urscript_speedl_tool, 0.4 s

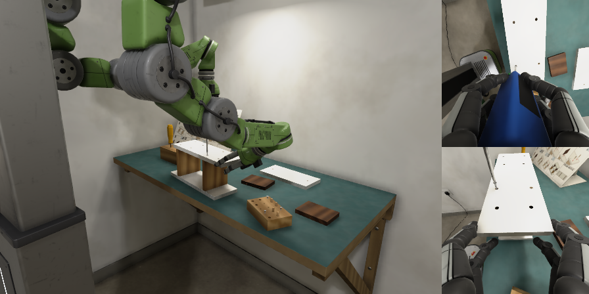R 49 359 997, -51 60 62, 77 0 63, 117, tips 18 -69 146, 18 64 147, -18 41 149, -18 -41 149. L -52 200 1053, 0 100 -1, 85 0 52, 17, tips 21 15 144, 18 -18 145, -18 -17 145, -18 17 145. Base. Camera 503, 0 28 96, 100 0 0

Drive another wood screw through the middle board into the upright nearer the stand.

speedl(in_tool([0.000, 0.000, 0.000, 0.00, 0.00, 0.00]), a=5) # right
rq_move(47) # right
set_thumb([0.001, -0.017, -0.003]) # right
set_index([0.000, 0.024, -0.003]) # right
set_middle([0.000, 0.021, -0.002]) # right
set_ring([0.000, -0.021, -0.002]) # right
speedl(in_tool([0.000, 0.000, 0.011, 0.00, 0.00, 0.00]), a=5) # left
rq_move(250) # left
set_thumb([0.000, 0.000, 0.000]) # left
set_index([0.000, 0.000, 0.000]) # left
set_middle([0.000, 0.000, 0.000]) # left
set_ring([0.000, 0.000, 0.000]) # left
set_base([0.000, 0.000, 0.000])
